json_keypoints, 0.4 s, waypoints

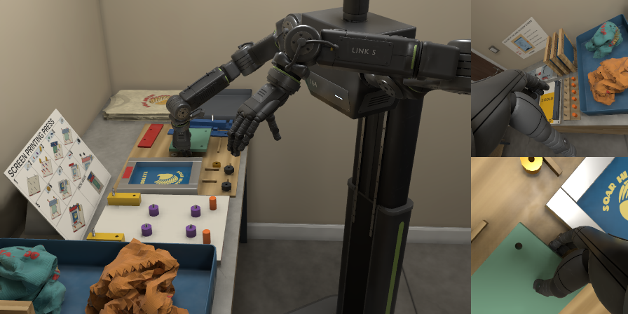R 319 -566 49, -40 -68 -62, 32 54 -78, 36, tips 12 17 105, 20 70 105, 5 63 105, -8 34 55, -18 33 50. L 501 285 492, 0 0 -100, -100 0 0, 81, tips 13 10 103, 18 -89 104, 3 -90 105, -11 -90 102, -24 -88 86. Base. Camera 938 1084 962, -39 -79 -48, -89 45 -2
{"right": {"points": [366.6, -484.5, 123.6, 310.3, -580.8, 71.1, 328.1, -550.6, 27.0], "thumb": [12.3, 17.1, 104.5], "index": [20.1, 69.5, 105.4], "middle": [5.4, 62.6, 105.3], "ring": [-8.0, 34.0, 55.2], "little": [-17.8, 33.0, 49.9]}, "left": {"points": [501.6, 284.3, 612.1, 451.0, 284.5, 492.2, 551.6, 284.6, 492.0], "thumb": [12.7, 10.3, 103.3], "index": [17.7, -89.1, 104.2], "middle": [3.3, -89.6, 105.2], "ring": [-10.5, -90.1, 102.1], "little": [-23.7, -87.9, 85.7]}, "base": [0.0, 0.0, 0.000]}

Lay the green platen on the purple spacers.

{"right": {"points": [373.3, -473.4, 116.2, 314.7, -573.3, 76.0, 328.1, -550.6, 32.4], "thumb": [12.4, 23.6, 104.5], "index": [20.0, 69.9, 105.4], "middle": [5.4, 63.5, 106.1], "ring": [-8.0, 34.1, 55.3], "little": [-17.3, 33.1, 49.4]}, "left": {"points": [501.8, 284.4, 612.0, 451.2, 284.4, 492.2, 551.8, 284.5, 491.8]}}
